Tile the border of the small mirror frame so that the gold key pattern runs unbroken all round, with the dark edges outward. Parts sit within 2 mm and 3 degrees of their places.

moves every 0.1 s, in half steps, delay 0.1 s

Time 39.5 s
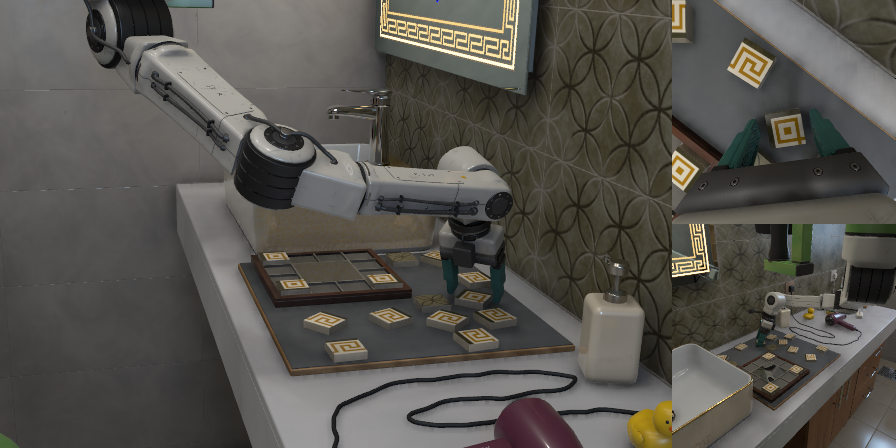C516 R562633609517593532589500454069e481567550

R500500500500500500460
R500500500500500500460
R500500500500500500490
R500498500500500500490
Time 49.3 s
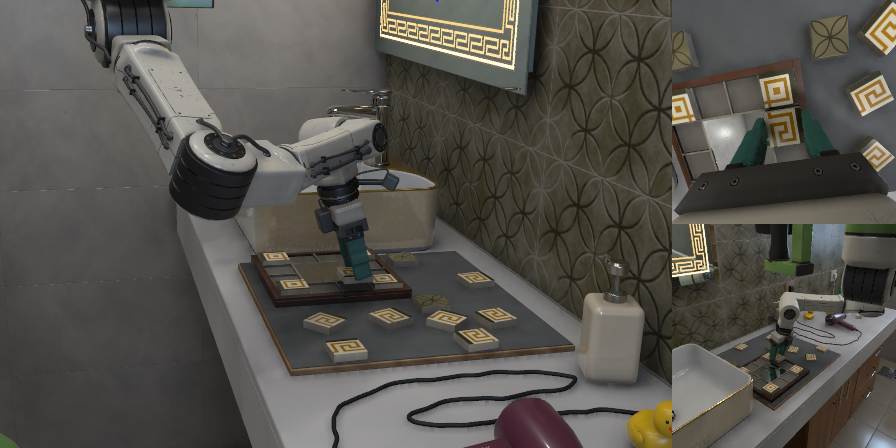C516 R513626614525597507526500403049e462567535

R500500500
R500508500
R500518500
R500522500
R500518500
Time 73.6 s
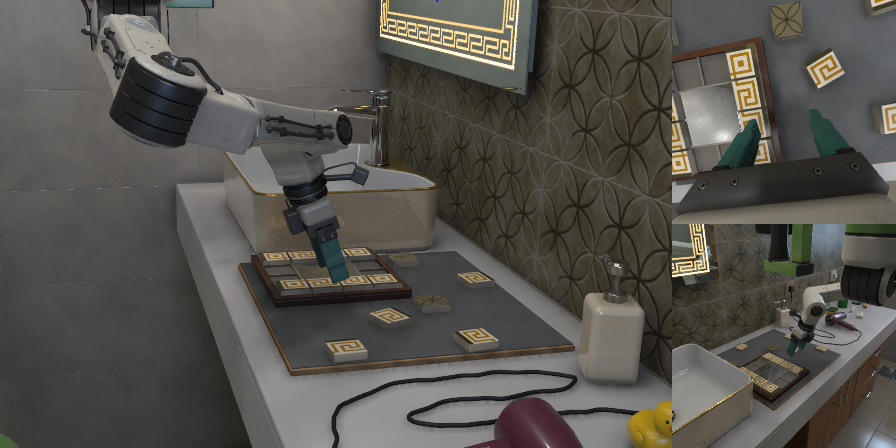C516 R503620594532594509527500404070e445540520

R515502396498498501500
R515508396499498503500
R515514396
R515524403
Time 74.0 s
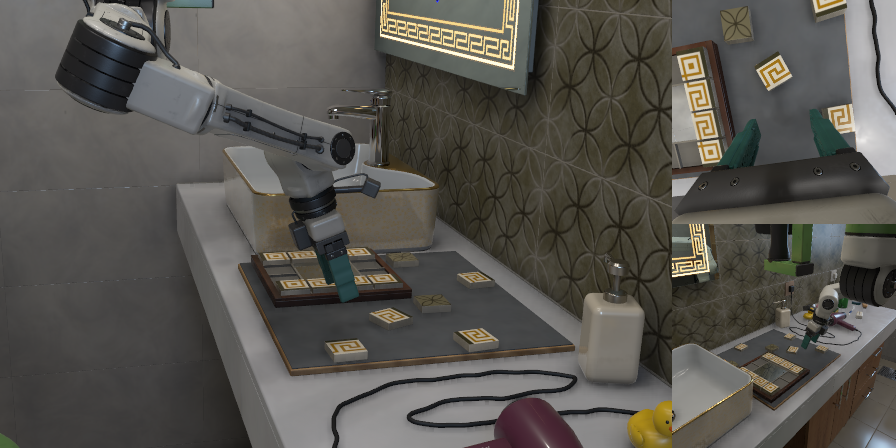C516 R506620572531595509528500404070e432530516

R512532414498498501500
R510538434
R506538459499498503500
R502530480
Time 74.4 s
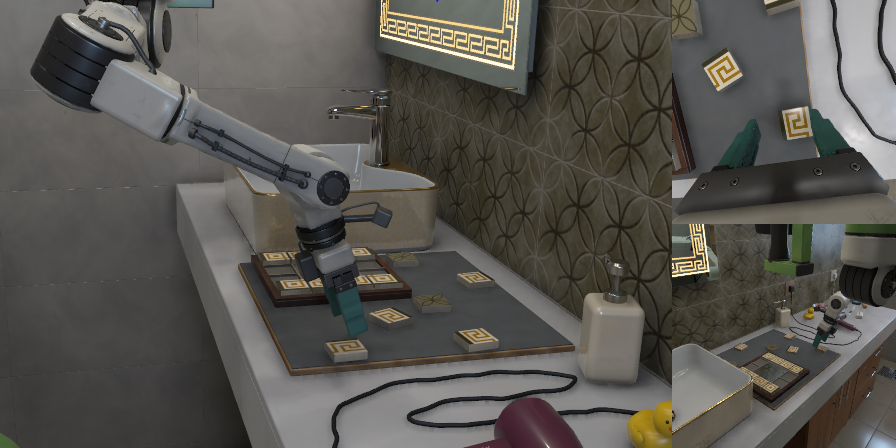C516 R509626554530595509529500404070e427531516

hold
R499502498
hold
hold
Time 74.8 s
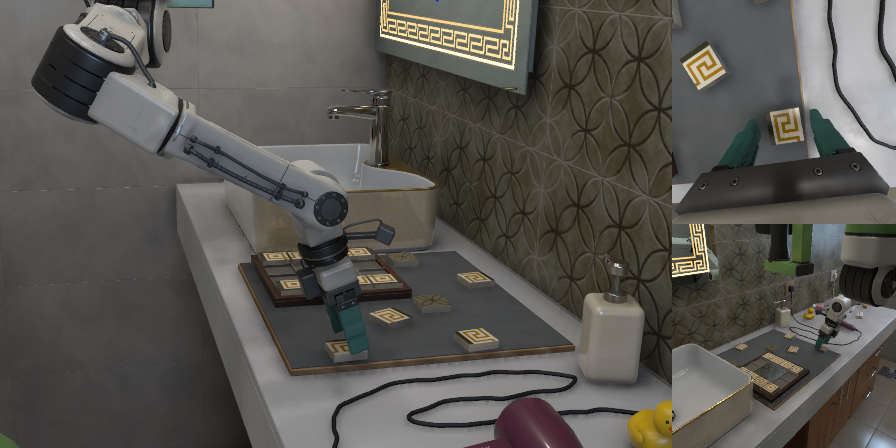C516 R509630552529595509529501404070e427533516

R499510503499500498460
R499520503499500498460
R499516503499500498460
hold
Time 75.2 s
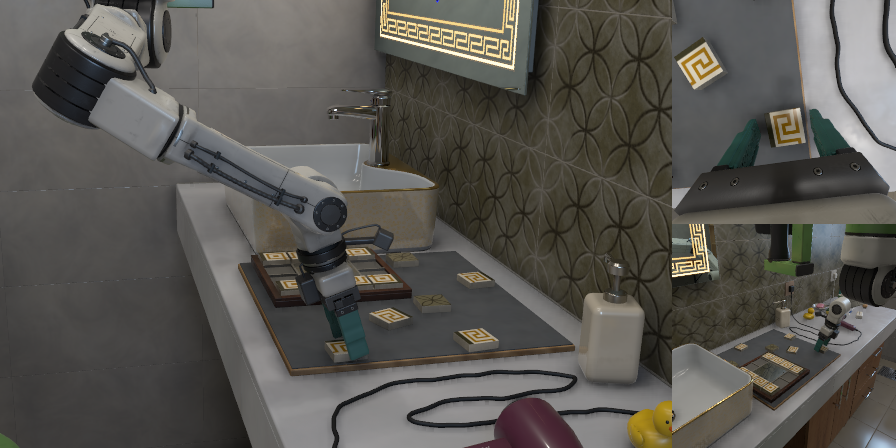C516 R509633552529595509529500404067e427535516

R498500501500500500460
R500500500500500500460
R500500500500500500490
R500498500500500500490
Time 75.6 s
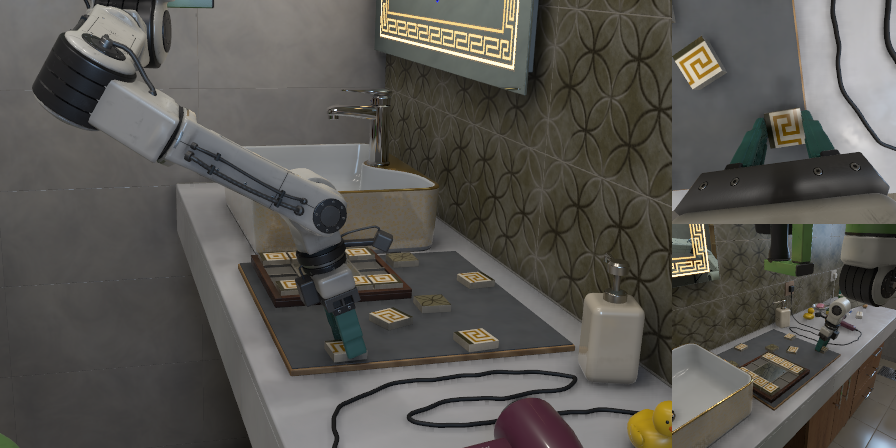C516 R509633552530595509529500404049e427535516

R500488500500500500490
R499476503500498500500
R494464513500486500500
R490456529500474500500
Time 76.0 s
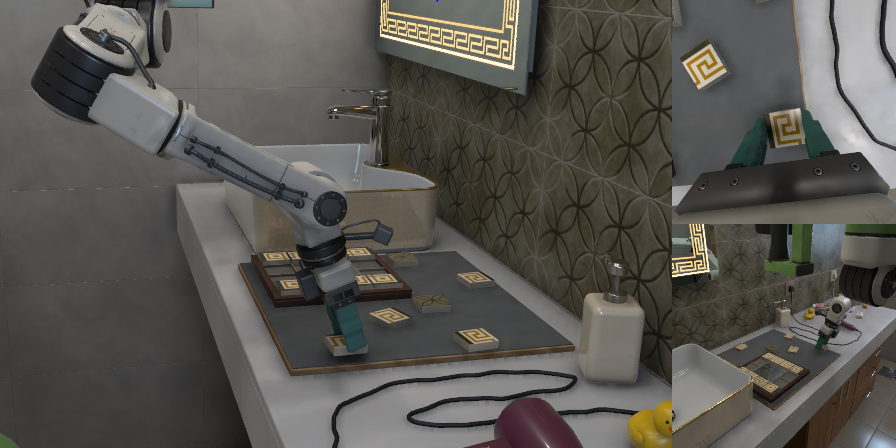C516 R508630552529595509531500405049e427534516

R482456552500466500500
R475464571500462500500
R471472580500460500500
R470478583501460502500
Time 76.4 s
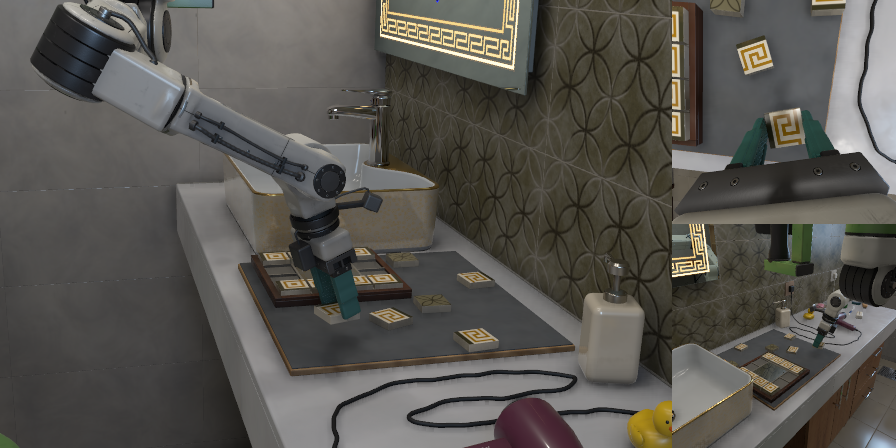C516 R504622564526595516554499416049e427527516

R471484585501460502500
R468490584501460502500
R468492584500460500500
R468492584500462500500
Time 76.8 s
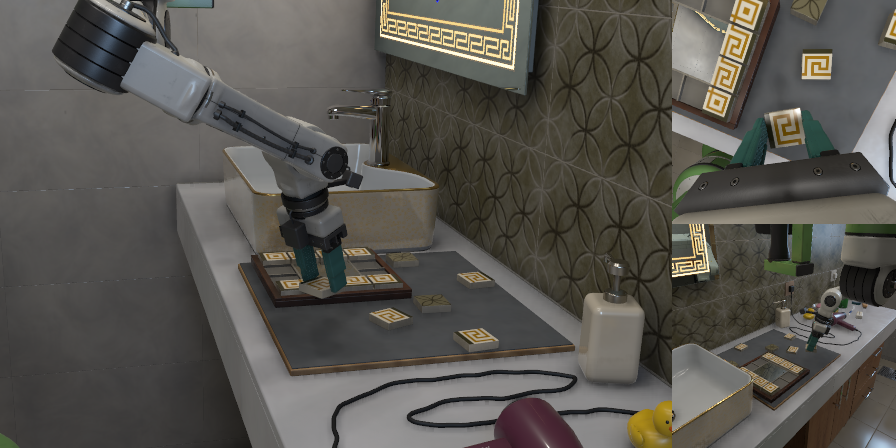C516 R498619582520595523576500435049e433525516

R468494584500462500500
R468498584500460500500
R468500584500460500500
R468500584501462502500
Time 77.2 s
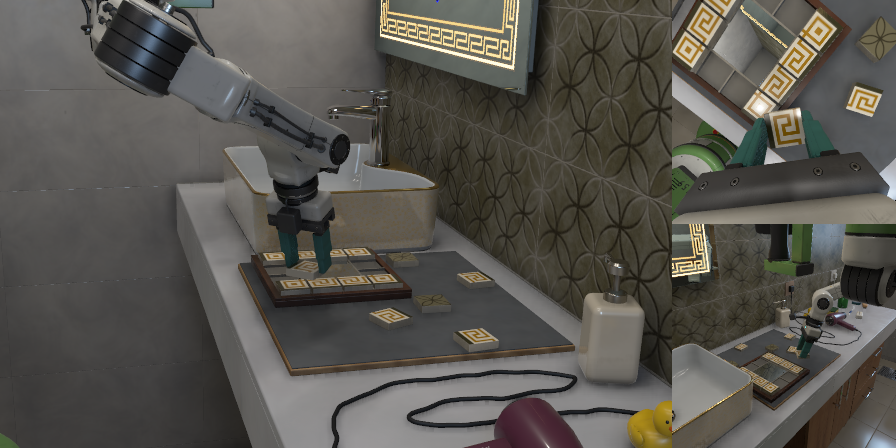C516 R491618600513595527591499459049e445526519

R470502583501462502500
R470506583500460500500
R469510581500460500500
R466512580500460500500
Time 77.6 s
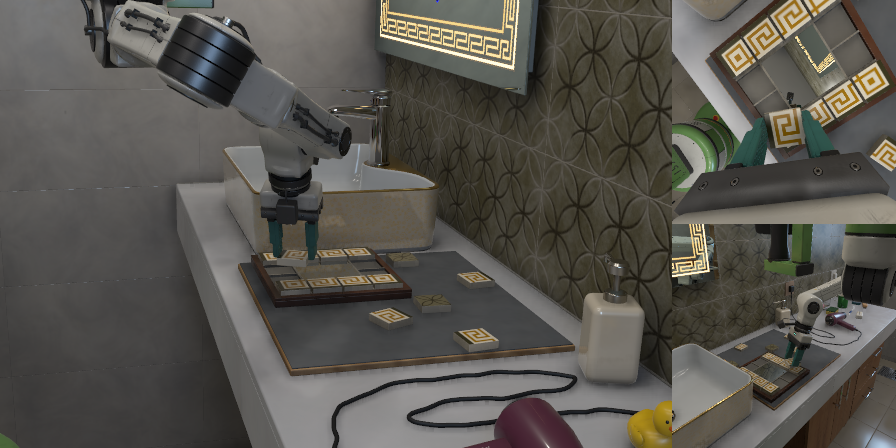C516 R485619617504595530599500487049e461530525

R470516576500460500500
R474520566500462500500
R481524546500466500500
R488524526500472500500
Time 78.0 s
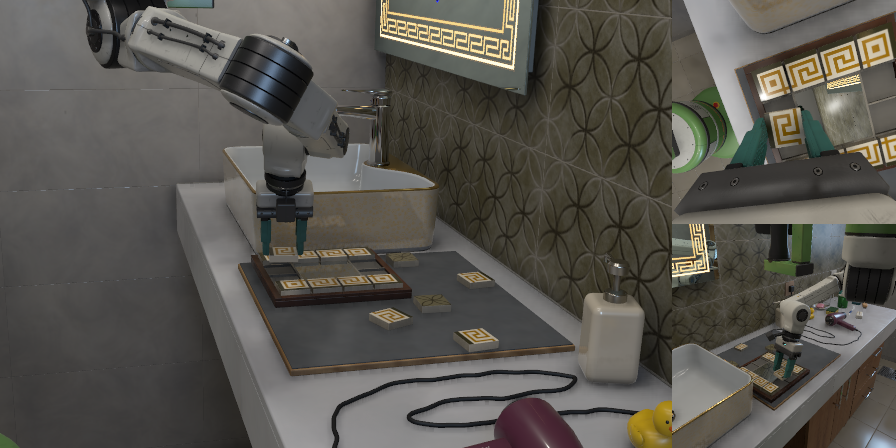C516 R479623632496595530599500516049e479536537

R495516512500484500500
hold
hold
hold
R499508498503500501500
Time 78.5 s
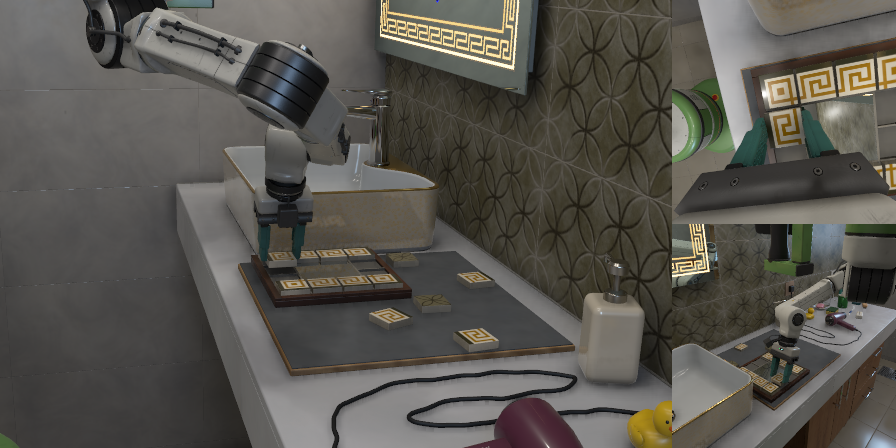C516 R478626635493595529597500526049e484538541

R497516499
R497520499
R500516500
R500510500
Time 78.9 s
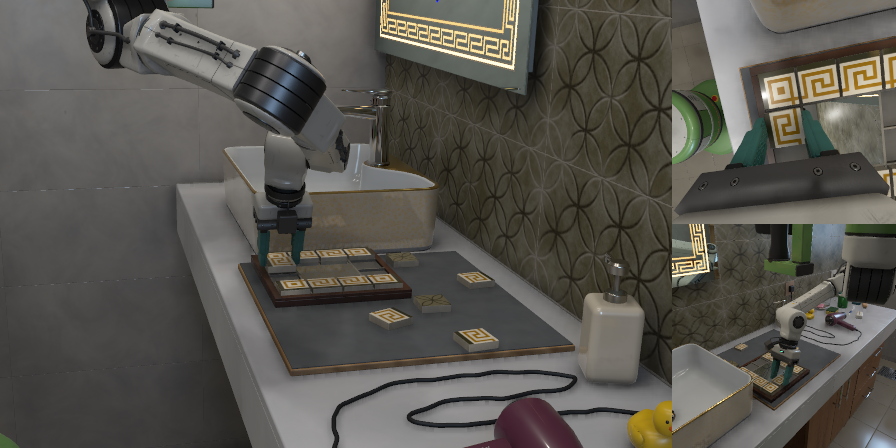C516 R477629635492595530597500526049e483541541

hold
hold
R500500500500500500521
hold
hold
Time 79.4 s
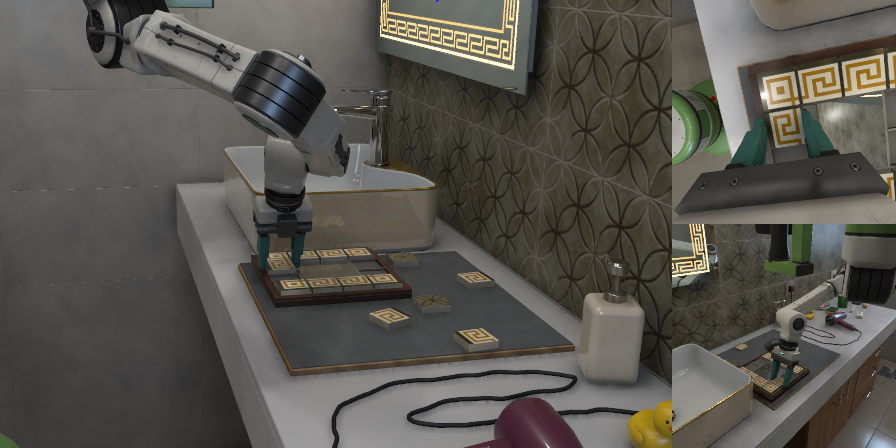C516 R477630635492595530597499526049e483541541

hold
hold
hold
R500498500
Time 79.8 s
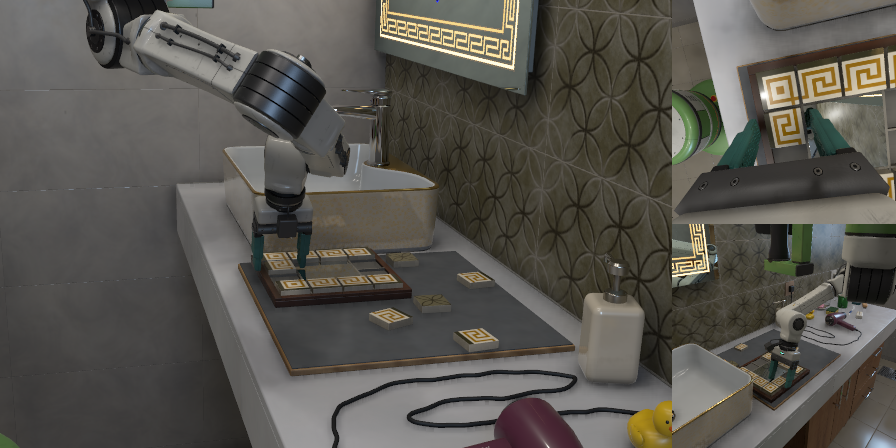C516 R477630635492595530597500526070e483541541

R500486500
R501472497498500501500e497486495
R513462483493496500500e503462498
R531460466485490495500e511440503
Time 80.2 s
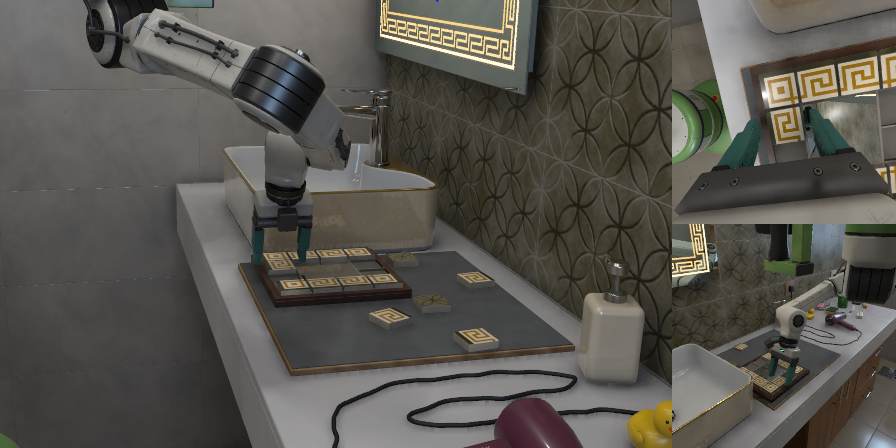C516 R478626634492595529597500526070e482540540

R547466446480488493500
R561474431477488493500
R568484422477486493500
R570490421479486492500
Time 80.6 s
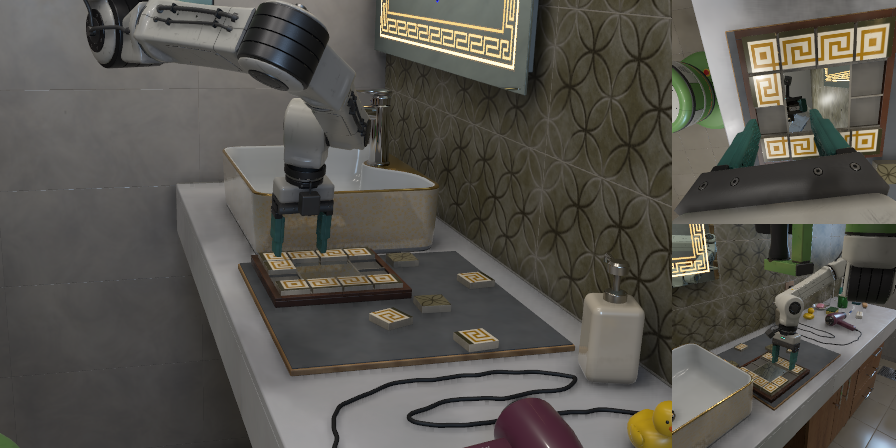C516 R489620622495599514594500534070e484526540

R572496422479486492500
R572500422478488490500
R571504420478488490500
R570506421479486489500
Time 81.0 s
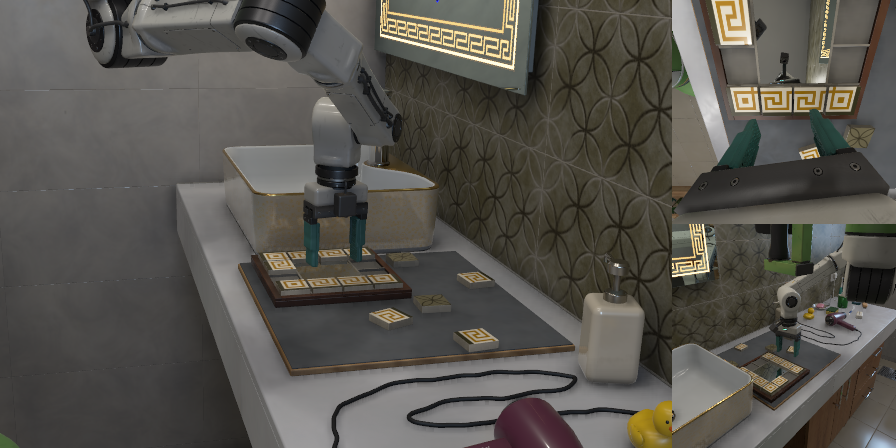C516 R504619605501600499590500543070e482516540

R571512423478486487500
R570518426478486487500
R566526431478486487500
R555532440480488486500
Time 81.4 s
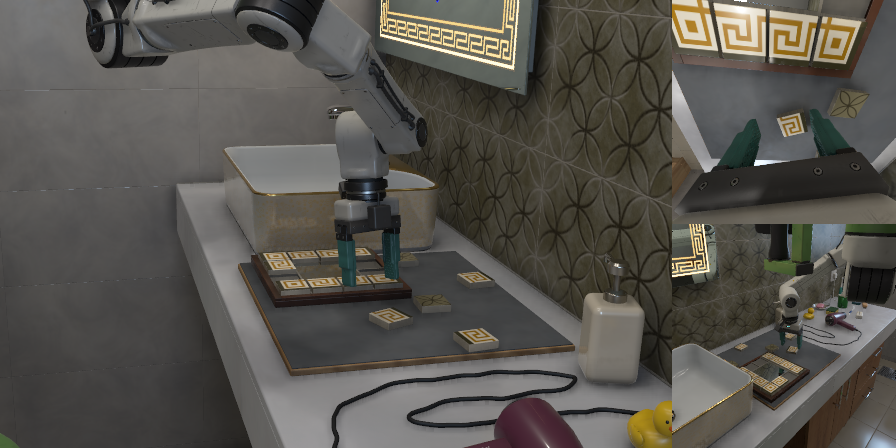C516 R519623589510598484585500553070e483513541

R538536459483490487500
R522534478487490489500
R509520492491494493500
hold
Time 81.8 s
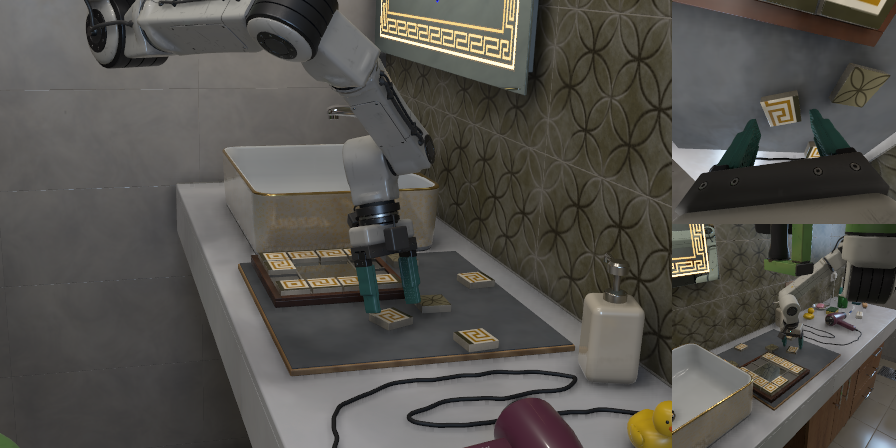C516 R526630581519595474581500559070e486516544

hold
hold
R500512500500500500460
R498522501500500500460
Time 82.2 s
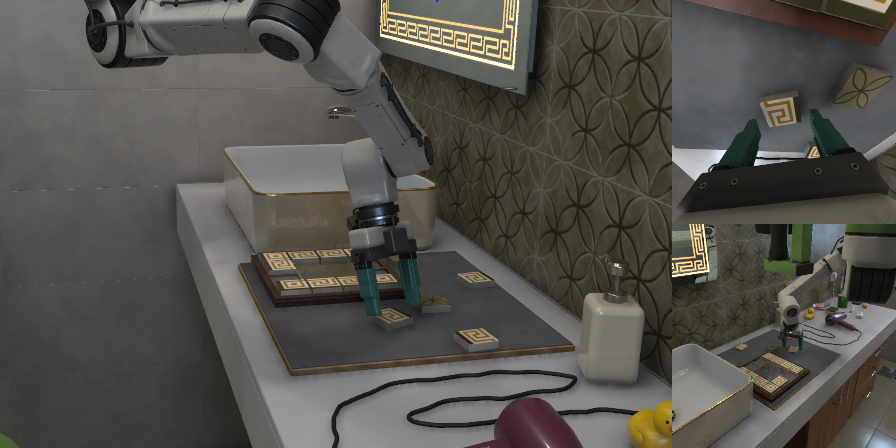C516 R526630581520594473581500559070e487517544

R498518501500500500460
hold
hold
R499498498500500500460
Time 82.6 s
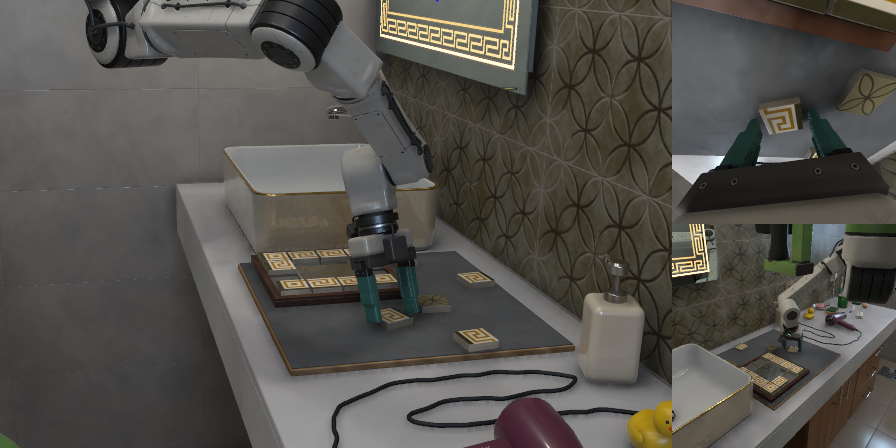C516 R526633581520594473581500559061e488519545

R499498498500500500460
R500498500500500500460
R500488500500500500490
R499474503500502500490
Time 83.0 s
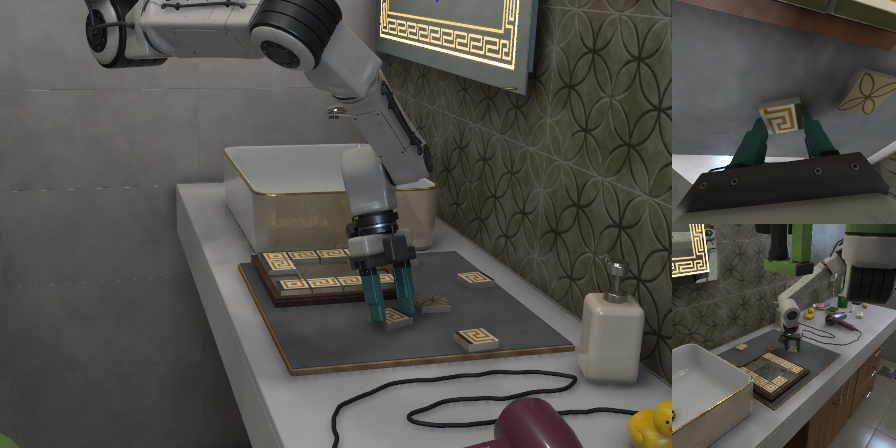C516 R526633581520594473581500559049e488519545

R498460515500506500490
R495452535500512500500
R493454562498516501500
R492464584498518501500
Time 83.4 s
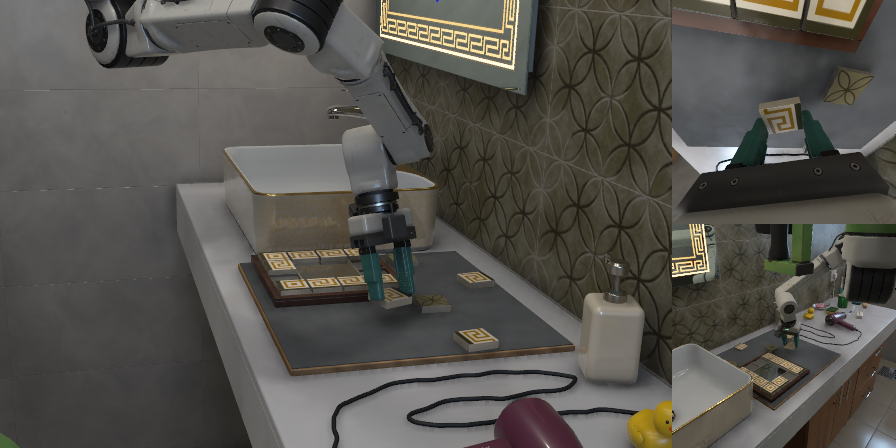C516 R525624586518594472584500554049e488514546

R490476597500518500500
R489486599500518500500
R490496601500518500500
R489502599500518500500
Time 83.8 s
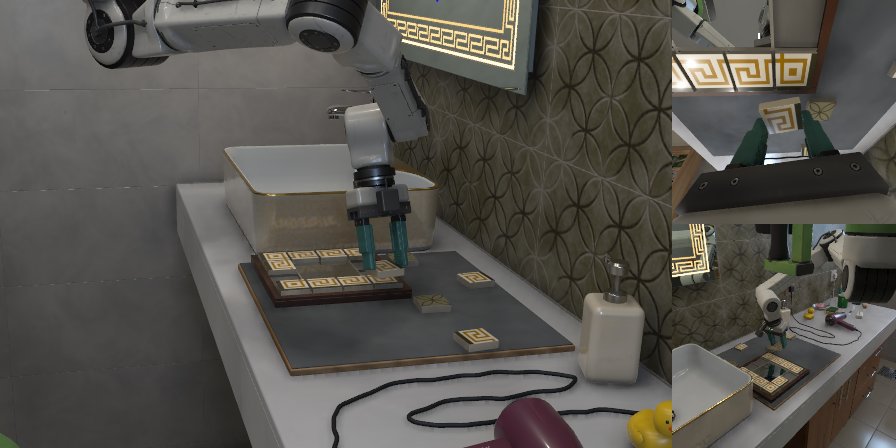C516 R523620606514594469591500542049e497515558

R490510592500518500500
R491518582500516500500
R494524560500514500500
R496526537502512499500
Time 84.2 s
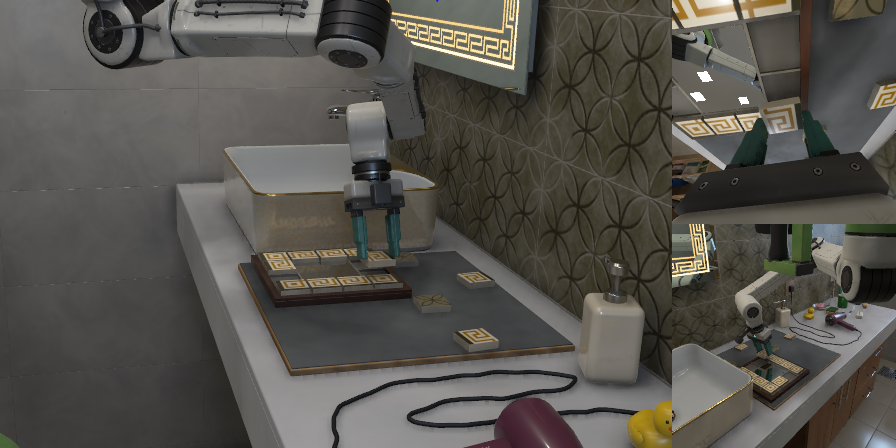C516 R521623625510594468595500531049e506522574

R498518515502508499500
hold
hold
hold
R501508502
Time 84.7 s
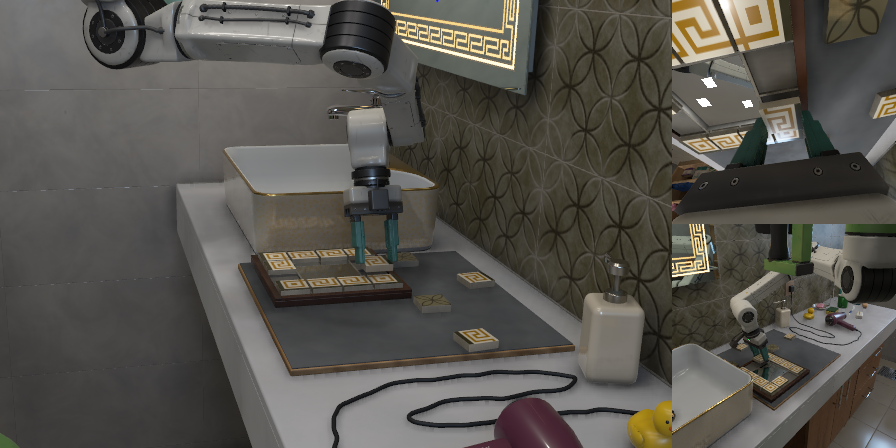C516 R521626628509594468597500526049e508526578

R501516502
R501520502
R500516500
R498510501
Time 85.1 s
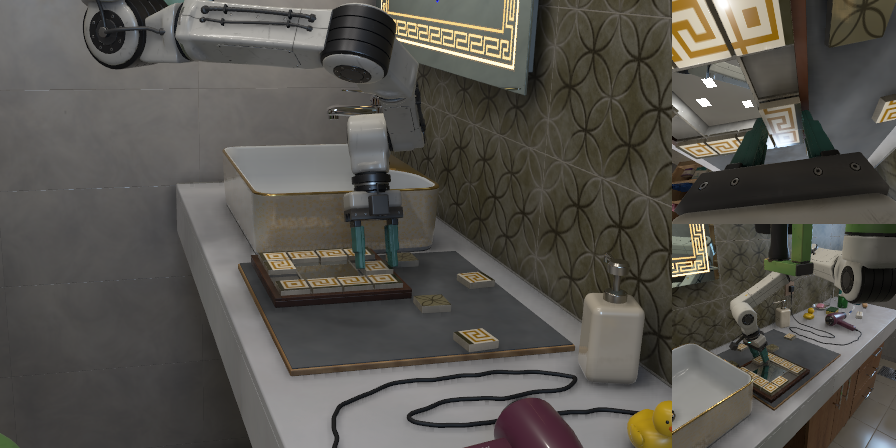C516 R521629628509594468597500526049e508528579

hold
R500500500
R500500500
R500500500500500500521
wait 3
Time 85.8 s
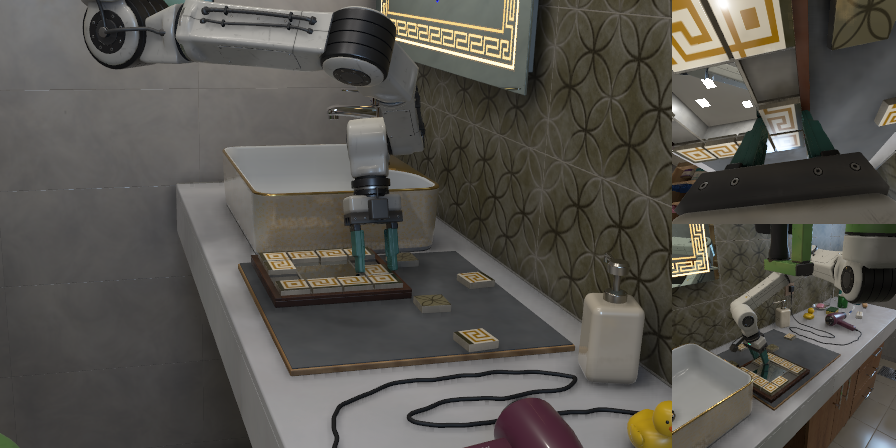C516 R521630629509594468597499526049e509529579

hold
hold
hold
hold
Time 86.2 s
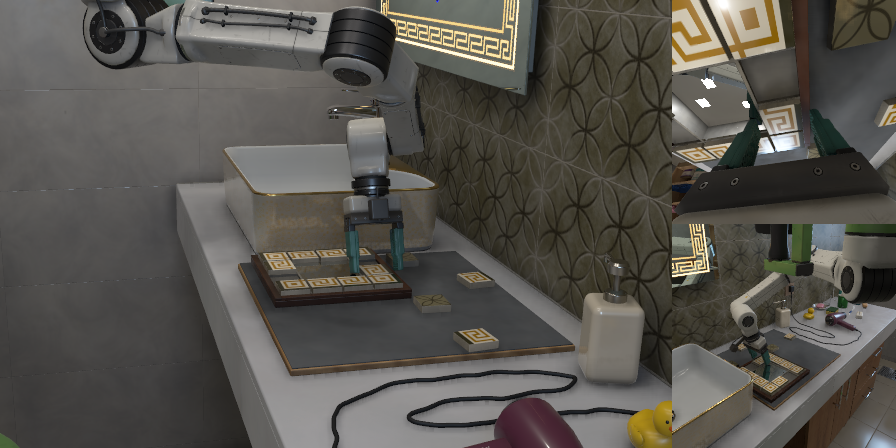C516 R521630629509594468597500526070e509529579

R500498500
R500486500
R503472501501500502500
R520464502505500501500e493484481
R541464503511498503500
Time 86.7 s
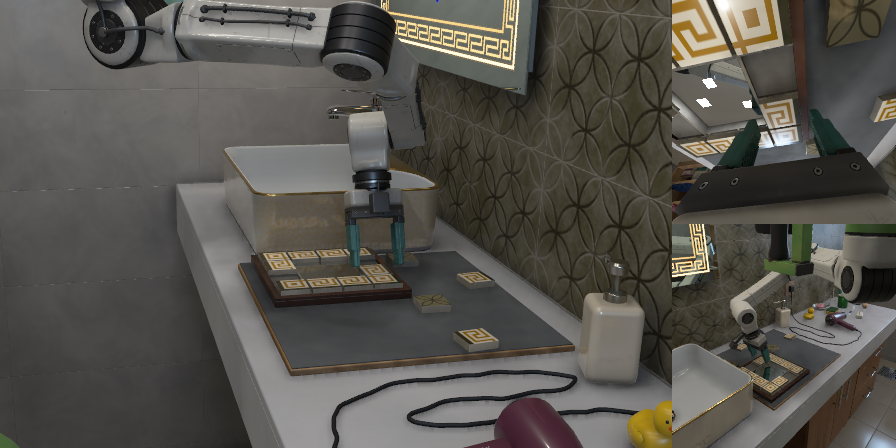C516 R522626629509595469596500526070e508527578

R568472504515496505500
R586482505515496505500
R594494505516496504500
R595500507516496504500
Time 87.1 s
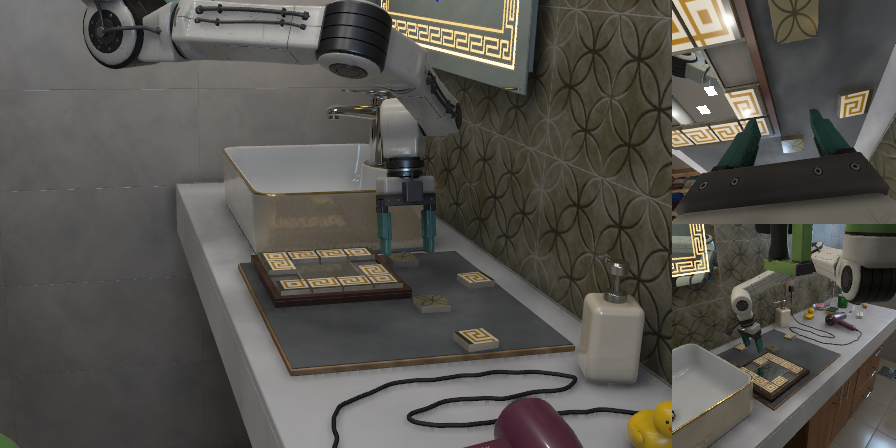C516 R537621630506597478596500528070e507526574

R595508504516494504500
R593516508516494504500
R585526506516496504500
R571534507515496505500
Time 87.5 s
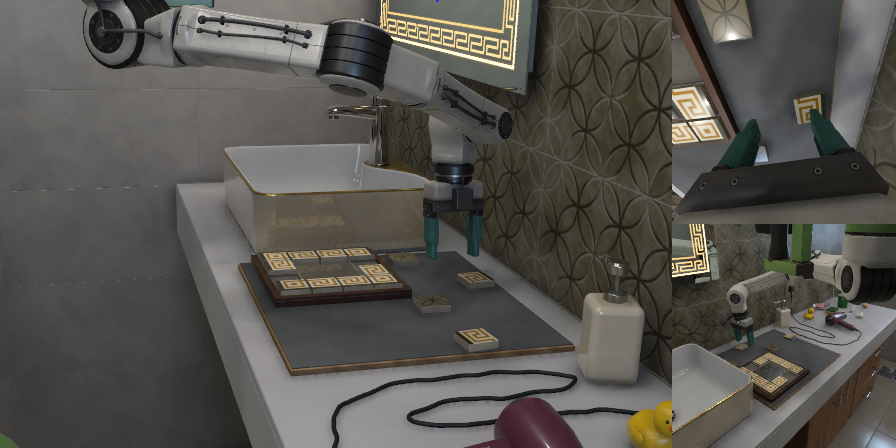C516 R557624631502600491595501532070e507533576

R549538504514496504500
R525534504511496503500
R508520502
R501508502
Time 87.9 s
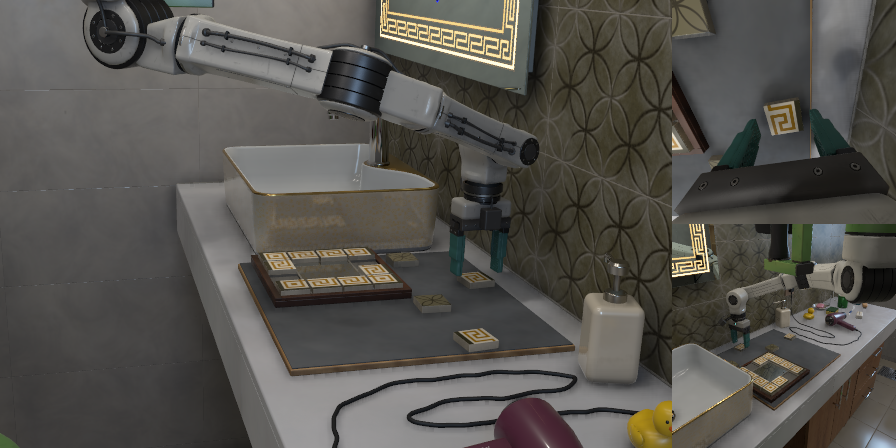C516 R566631632499600500594501534070e508542581

hold
hold
R498510501502500499460
R498518501502500499460
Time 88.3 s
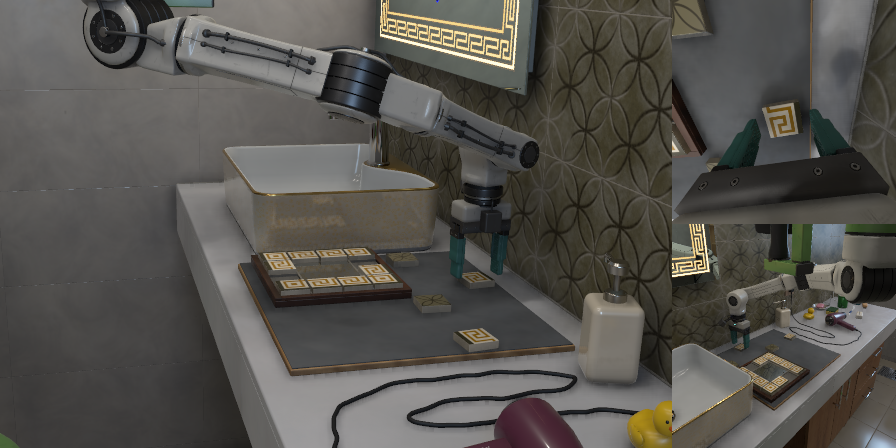C516 R566631632499600500594501535070e508543581

R500516500501500497460
hold
R500500500500500500460
R498500501500500500460
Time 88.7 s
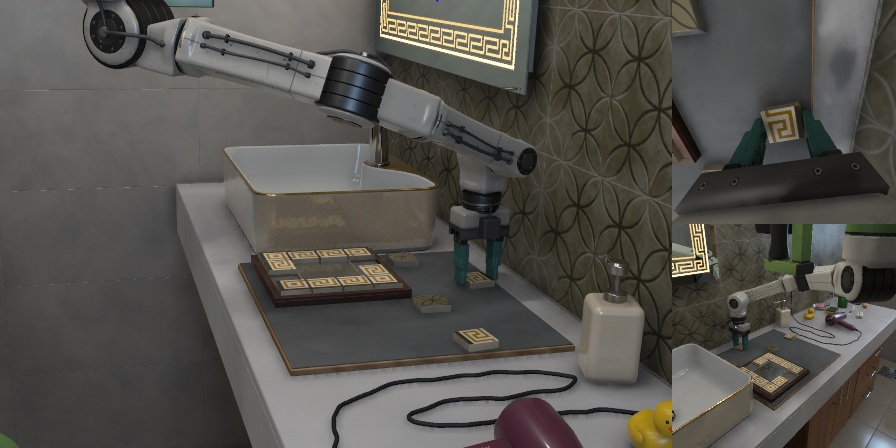C516 R566634632501600500594499535050e507545581

R498500501500500500490
R500498500500500500490
R500488500500500500490
R497474499
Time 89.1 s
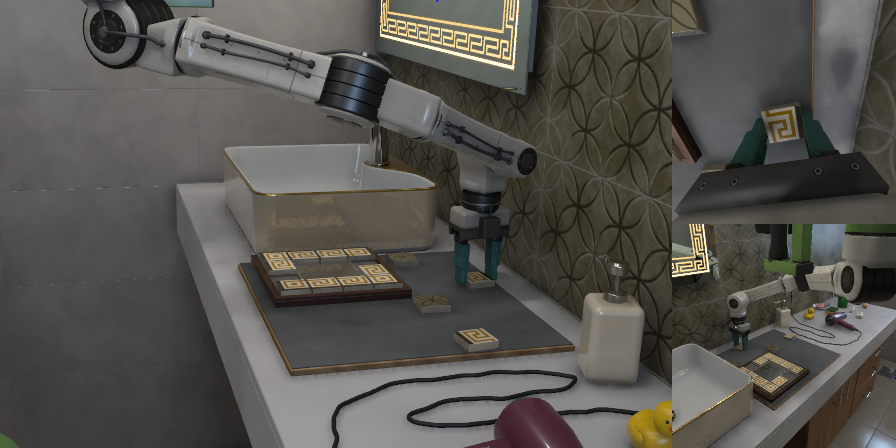C516 R566634632500600500594499535049e507545581

R483458503500502500500
R463448508500504500500
R435452515501504502500
R413462519501504502500
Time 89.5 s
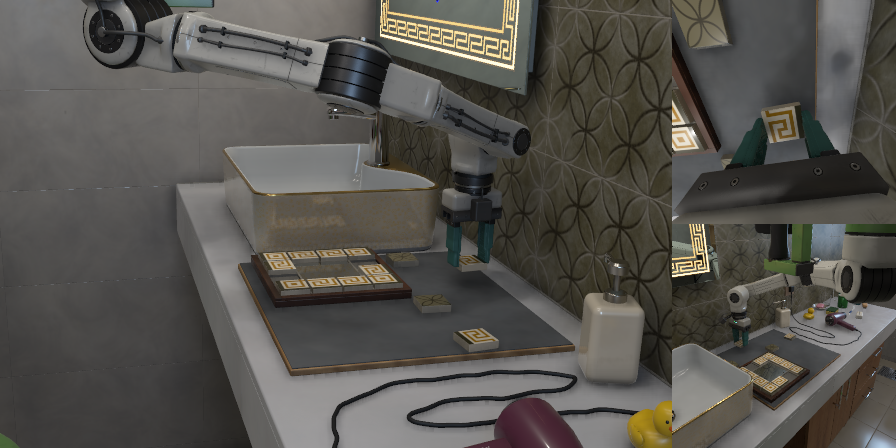C516 R560625633501600500594499533049e507539577

R402476523498504501500
R396486525498504501500
R396496524501504502500
R396502524501506502500
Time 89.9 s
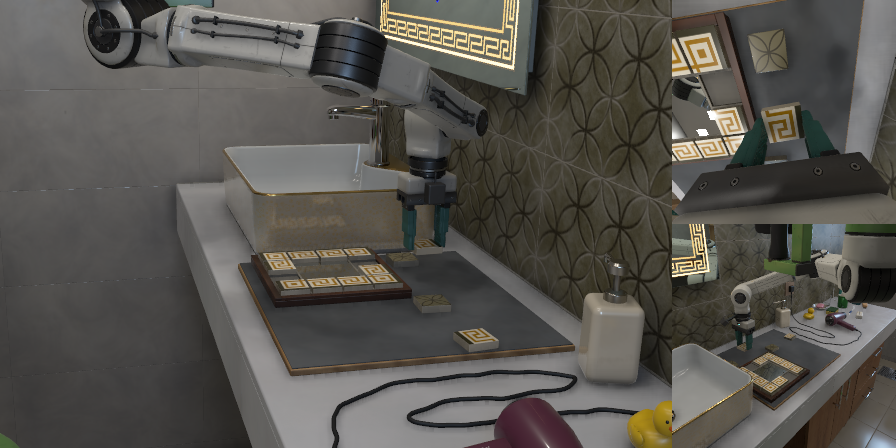C516 R539621638501600500595499530049e505532570

R404510522
R414518520500504500500
R437526516501504502500e500522504
R462528511501504502500
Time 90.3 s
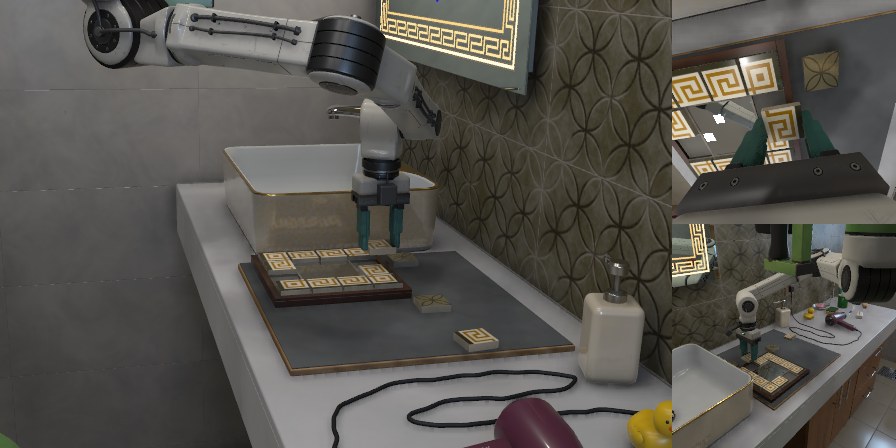C516 R520624642501600501596499527049e504531568

R481518504
hold
hold
hold
